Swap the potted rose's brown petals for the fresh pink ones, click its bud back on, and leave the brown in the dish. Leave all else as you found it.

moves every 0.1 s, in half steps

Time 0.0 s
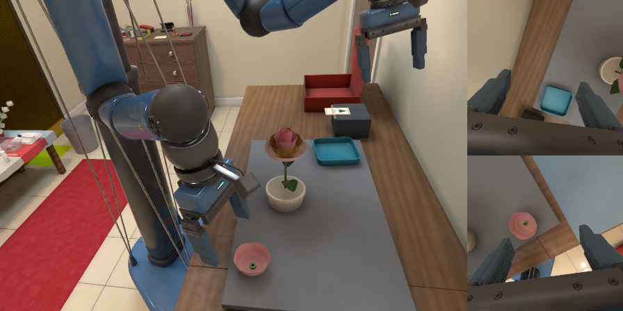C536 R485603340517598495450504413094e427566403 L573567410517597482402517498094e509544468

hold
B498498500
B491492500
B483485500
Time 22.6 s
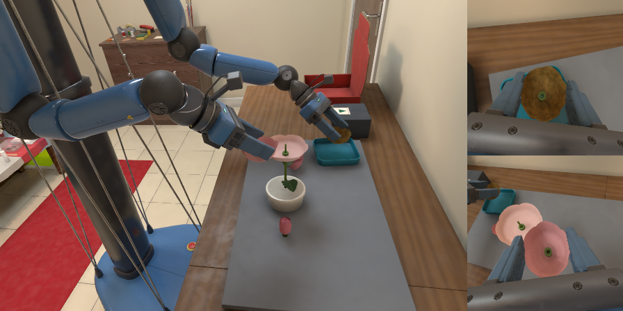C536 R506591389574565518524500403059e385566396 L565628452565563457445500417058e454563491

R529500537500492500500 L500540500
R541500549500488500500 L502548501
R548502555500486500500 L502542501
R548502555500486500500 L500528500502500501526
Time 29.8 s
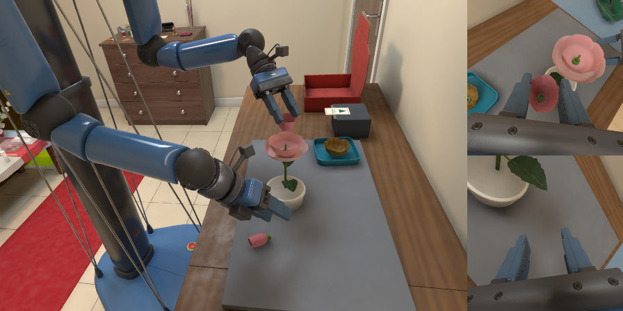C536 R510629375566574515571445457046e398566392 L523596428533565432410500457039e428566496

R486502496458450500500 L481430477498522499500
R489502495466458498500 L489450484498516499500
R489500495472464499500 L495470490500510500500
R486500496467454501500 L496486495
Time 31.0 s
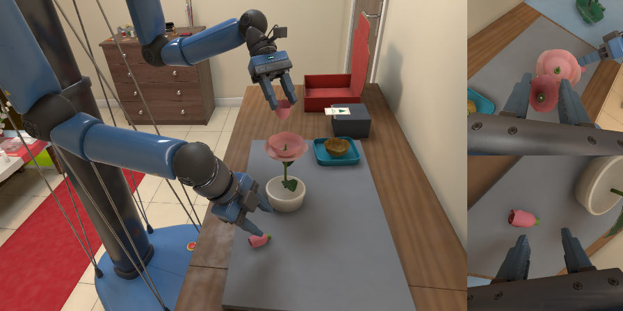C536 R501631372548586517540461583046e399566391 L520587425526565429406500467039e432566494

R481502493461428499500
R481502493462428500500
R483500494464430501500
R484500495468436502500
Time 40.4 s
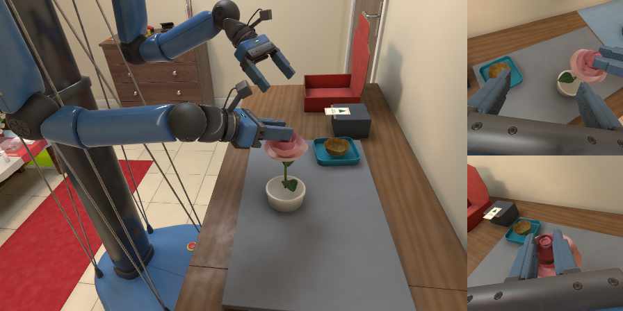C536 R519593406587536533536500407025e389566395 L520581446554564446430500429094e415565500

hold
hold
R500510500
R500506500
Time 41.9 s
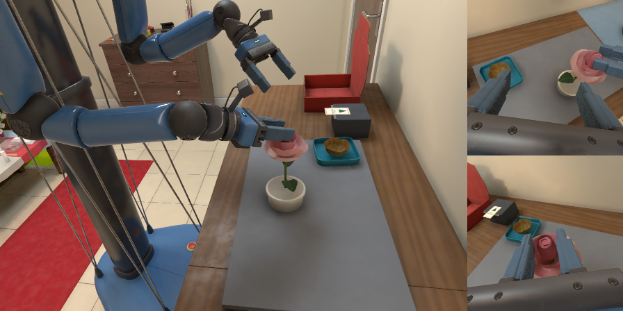C536 R519593406586538533536500407040e389566395 L520581446554564446430500429094e415565500

hold
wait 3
R498498499
R498496499
R498490499
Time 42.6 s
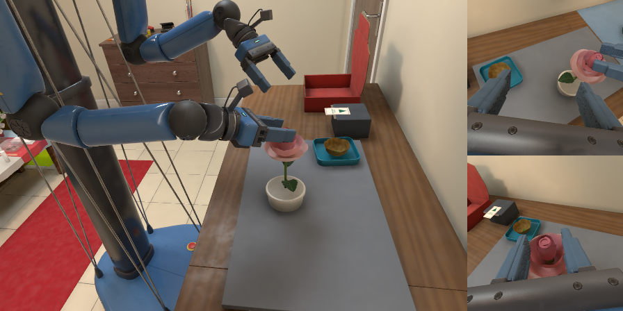C536 R519593406586538533536500407046e389567395 L520581446554565446430500429094e415565500

R494480499500502500540
R485468493499502502540
R477462488500502504540
R458470476495504511540
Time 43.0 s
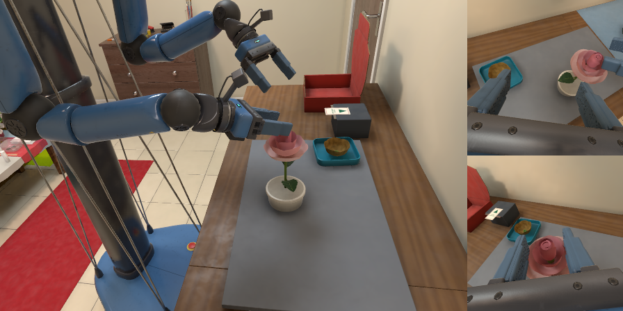C536 R516587405586539532535500406057e386566395 L520581446554565446430500429094e415565500

R442480464494508517537
R430484457494510522500
R425484454491512525500
R430486457493512524500
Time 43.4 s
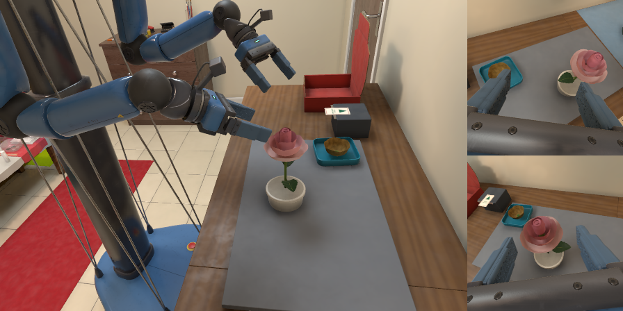C536 R501583396581554524528500404086e377566398 L520581446554564446430500429094e415565500

R440490463495510520500 L500500500
R459494472496508514500
R474496484496504510500
R490498494500502504500
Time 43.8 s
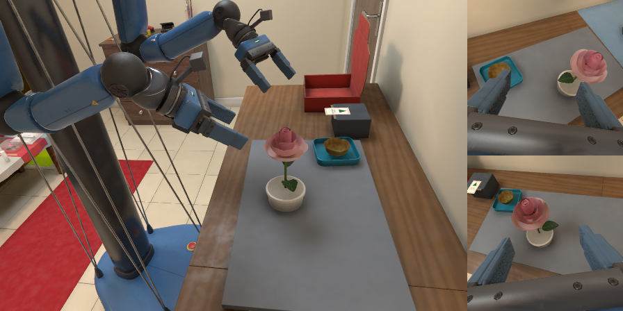C536 R491581390575563517522500403094e372565400 L520581446554564446430500429094e415565500

hold
R500500500500500500500
R500498500
hold
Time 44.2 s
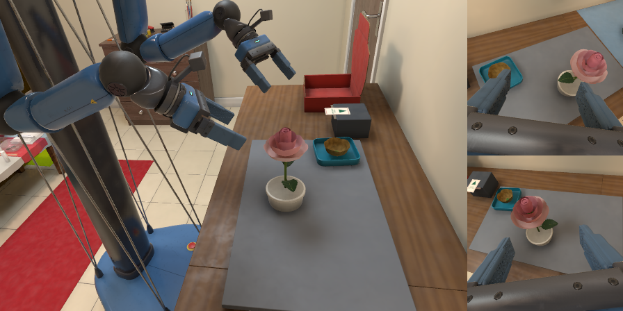C536 R491581389575564517522500402094e372565400 L520581446554565446430500429094e415565500

hold
hold
hold
hold
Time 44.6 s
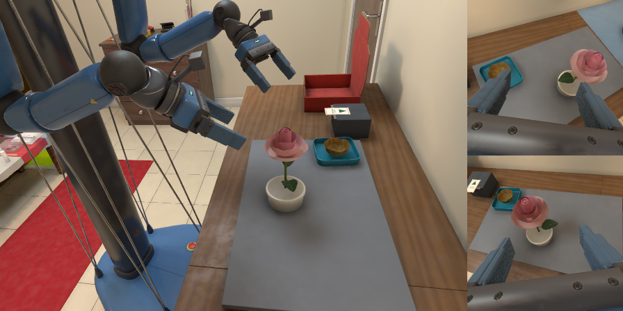C536 R491581389575564517522500402094e372565400 L520581446554565446430500429094e415565500

done
